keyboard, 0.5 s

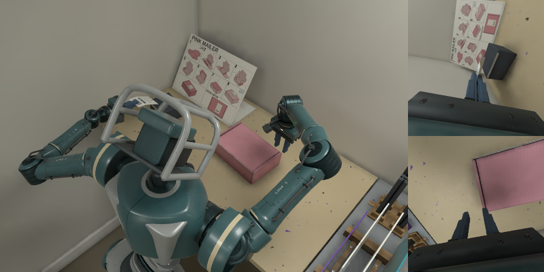R 300 923 850, 2 100 1, -63 0 78, 30. L -296 942 1122, 71 17 68, -11 99 -12, 0. Base. Camera 1089, 0 71 70, 100 -1 0

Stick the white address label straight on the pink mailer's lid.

L> d36 s19 x1
